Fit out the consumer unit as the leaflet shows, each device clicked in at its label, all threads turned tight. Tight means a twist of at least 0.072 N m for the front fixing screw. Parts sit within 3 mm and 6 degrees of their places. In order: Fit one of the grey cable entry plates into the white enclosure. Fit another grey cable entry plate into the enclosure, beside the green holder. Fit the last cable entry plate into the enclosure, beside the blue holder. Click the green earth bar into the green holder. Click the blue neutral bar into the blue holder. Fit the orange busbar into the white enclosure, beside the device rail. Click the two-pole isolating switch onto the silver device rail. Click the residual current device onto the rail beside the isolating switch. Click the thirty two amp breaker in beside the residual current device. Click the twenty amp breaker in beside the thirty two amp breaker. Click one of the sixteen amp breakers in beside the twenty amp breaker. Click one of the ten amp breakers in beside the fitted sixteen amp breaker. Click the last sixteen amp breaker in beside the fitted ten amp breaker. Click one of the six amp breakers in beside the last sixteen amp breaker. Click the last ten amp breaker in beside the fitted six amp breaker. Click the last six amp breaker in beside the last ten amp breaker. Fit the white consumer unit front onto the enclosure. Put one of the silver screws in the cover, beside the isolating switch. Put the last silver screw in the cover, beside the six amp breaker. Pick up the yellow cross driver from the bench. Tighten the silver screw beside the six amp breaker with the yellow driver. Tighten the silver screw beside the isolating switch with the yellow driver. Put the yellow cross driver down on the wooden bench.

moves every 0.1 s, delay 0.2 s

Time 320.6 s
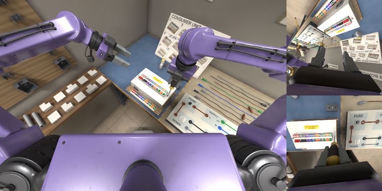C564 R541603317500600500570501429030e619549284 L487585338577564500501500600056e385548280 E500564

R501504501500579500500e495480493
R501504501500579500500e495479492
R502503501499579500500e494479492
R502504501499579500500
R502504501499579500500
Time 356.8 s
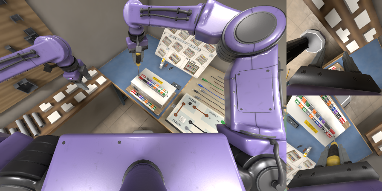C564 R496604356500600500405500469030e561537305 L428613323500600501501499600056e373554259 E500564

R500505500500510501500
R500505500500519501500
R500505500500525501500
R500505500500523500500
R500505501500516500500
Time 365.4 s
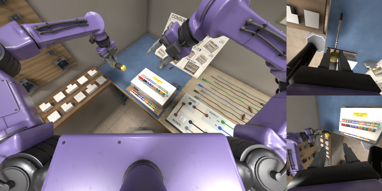C564 R515573329444579525572561466056e619557287 L455619362508599493565500576026e405547298 E500564

L492558505504502504500
L498557502
L500554500
L500545499e504523508
L500534499
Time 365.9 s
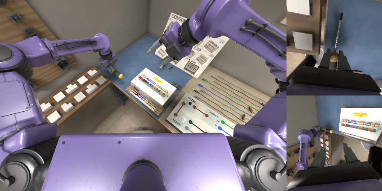C564 R515573329444579525572561466056e619557287 L450642366500600500568500574026e407556302 E500564

L500519499
hold
hold
hold
L500500500
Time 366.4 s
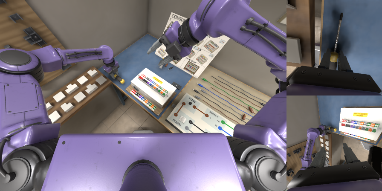C564 R515573329444579525572561466056e619557287 L450653366500600500568500573026e408560304 E500564

hold
hold
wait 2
L500502499
L500504499
L500506499
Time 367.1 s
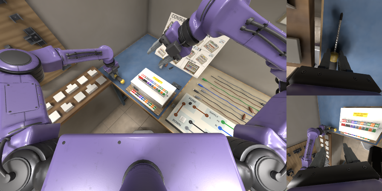C564 R515573329444579525572561466056e619557287 L450653366500600500568500573026e407560304 E500564

L500506500
L500506500
L500505500
L500504500
L500500500
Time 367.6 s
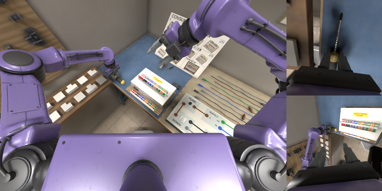C564 R515573329444579525572561466056e619557287 L450655366500600501568500573026e408561304 E500564

hold
hold
hold
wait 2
L500500500500500500520
hold
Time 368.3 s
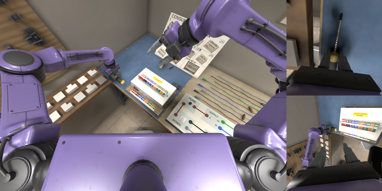C564 R515573329444579525572561466056e619557287 L450655366500600500568500573026e408561304 E500564

hold
hold
L500496500
L500486500
L500472500
L500456500
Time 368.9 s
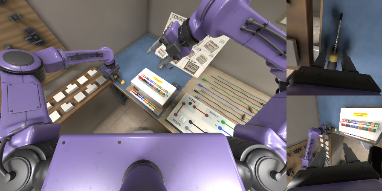C564 R515573329444579525572561466056e619557287 L450654366500600500568500573046e408560304 E500564

L500445499
L500439500e493474488
L500442499
L500453500
L500467500
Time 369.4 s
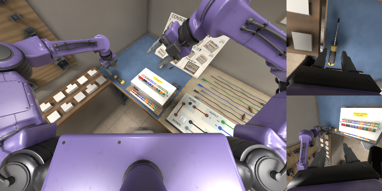C564 R515573329444579525572561466056e619557287 L449633366500600501568499573046e405550300 E500564

L500482500
L500492500
L500498500
hold
hold
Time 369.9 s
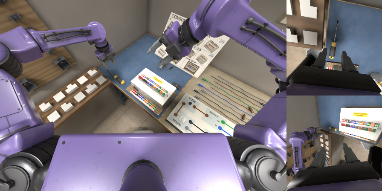C564 R515573329444579525572561466056e619557287 L449624366500600500568500573046e405547298 E500564

hold
hold
hold
hold
hold
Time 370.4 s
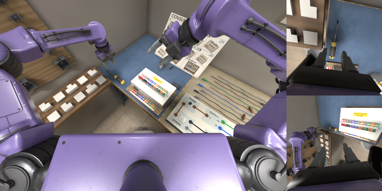C564 R515573329444579525572561466056e619557287 L449624366500600500568500573046e405547298 E500564

hold
hold
hold
hold
hold
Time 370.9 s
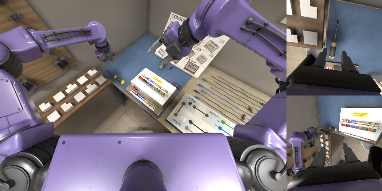C564 R515573329444579525572561466056e619557287 L450624366500600500568500573046e405547298 E500564

done
